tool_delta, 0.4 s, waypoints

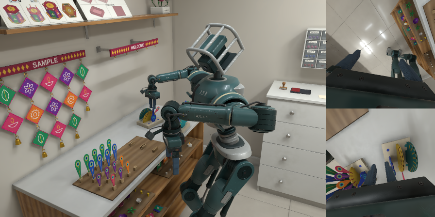R -100 701 1788, -3 100 -3, -73 0 68, 24. L 16 552 832, 0 100 0, -19 0 98, 110. Base. Camera 1632, -1 37 93, 100 3 0

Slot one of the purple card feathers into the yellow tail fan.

R512492501500495500500 L500500500 B500500500
